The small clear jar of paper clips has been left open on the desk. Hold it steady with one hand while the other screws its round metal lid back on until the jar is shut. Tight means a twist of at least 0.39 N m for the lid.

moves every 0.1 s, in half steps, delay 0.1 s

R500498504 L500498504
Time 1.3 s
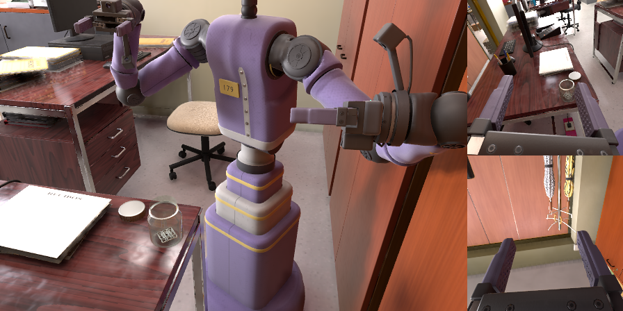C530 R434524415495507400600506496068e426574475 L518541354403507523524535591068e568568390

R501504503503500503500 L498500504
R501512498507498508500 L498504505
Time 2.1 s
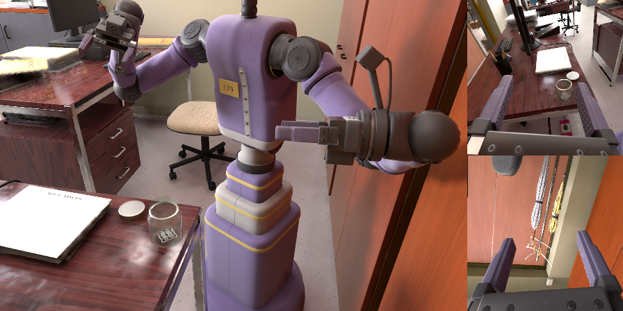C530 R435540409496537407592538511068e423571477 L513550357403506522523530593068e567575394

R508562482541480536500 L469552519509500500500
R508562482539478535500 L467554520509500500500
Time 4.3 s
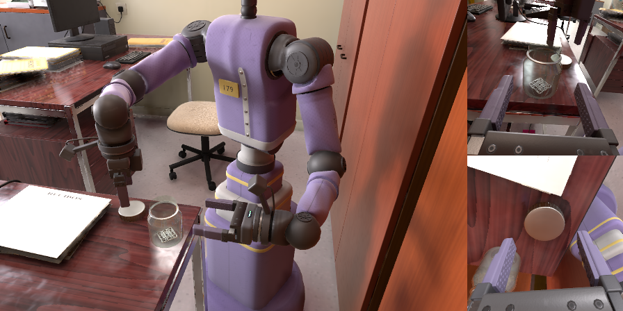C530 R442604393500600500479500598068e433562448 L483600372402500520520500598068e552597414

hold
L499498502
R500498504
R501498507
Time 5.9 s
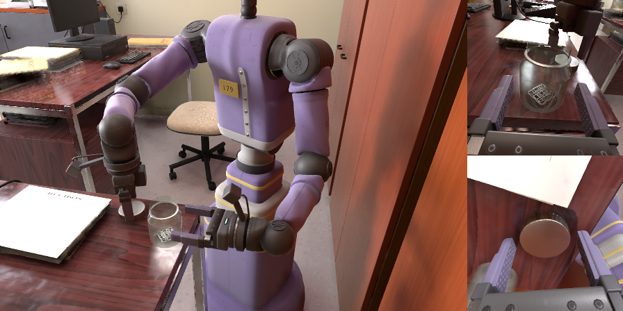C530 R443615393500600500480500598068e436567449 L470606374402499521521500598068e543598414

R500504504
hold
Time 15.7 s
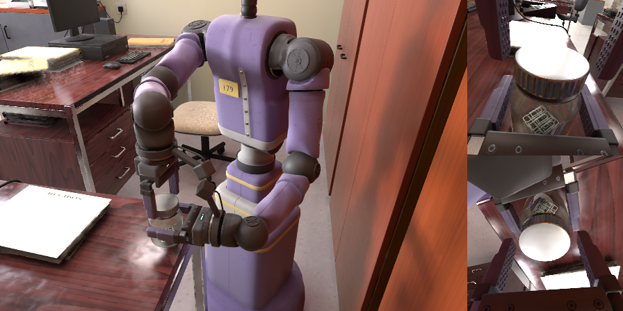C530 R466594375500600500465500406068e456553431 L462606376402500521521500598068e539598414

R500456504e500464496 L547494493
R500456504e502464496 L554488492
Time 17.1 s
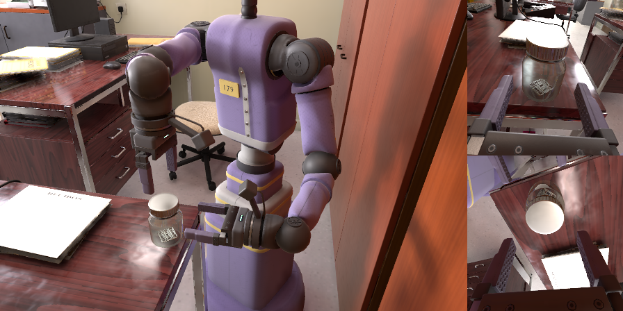C530 R466582375500600500465500406068e455544430 L479603372402500521521500598068e549597414

hold
hold
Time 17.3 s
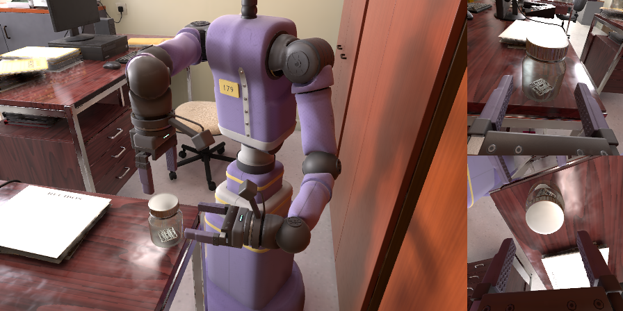C530 R466582375500600500465500406068e455544430 L479603372402500521521500598068e549597414

hold
hold
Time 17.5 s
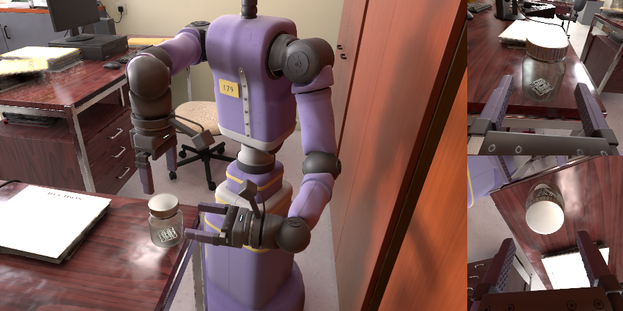C530 R466582375500600500465500406068e455544430 L479603372402500521521500598068e549597414

done
